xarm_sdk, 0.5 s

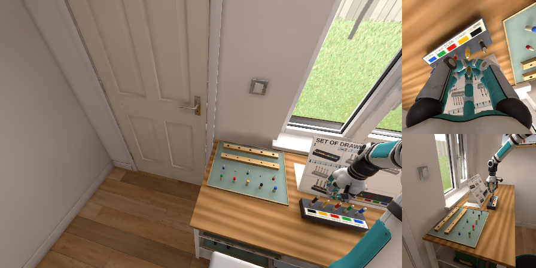R 526 -231 165, 0 0 -100, 99 14 0, 8, tips 0 -13 147, 11 -4 147, 7 9 147, -7 9 148, -12 -4 146. Base. Camera 22 208 845, 70 21 -68, 28 -96 0
arm.set_servo_cartesian([526.4, -231.3, 164.8, 179.8, -0.2, 98.2])
arm.set_gripper_position(42)
arm.move_thumb(0.0, -12.9, 146.7)
arm.move_index(11.4, -3.6, 147.5)
arm.move_middle(6.9, 9.5, 146.9)
arm.move_ring(-6.6, 9.0, 147.5)
arm.move_little(-11.9, -4.0, 146.5)
base.move(0.0, 0.0, 0.0)

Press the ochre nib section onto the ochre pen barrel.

arm.set_servo_cartesian([524.7, -235.9, 164.9, 180.0, 0.0, 98.4])
arm.set_gripper_position(0)
arm.move_thumb(0.0, -6.7, 143.6)
arm.move_index(1.3, -0.4, 141.2)
arm.move_middle(2.6, 2.4, 142.7)
arm.move_ring(-0.5, 0.7, 142.3)
arm.move_little(-3.9, -1.2, 142.2)
base.move(0.1, 0.0, 0.0)
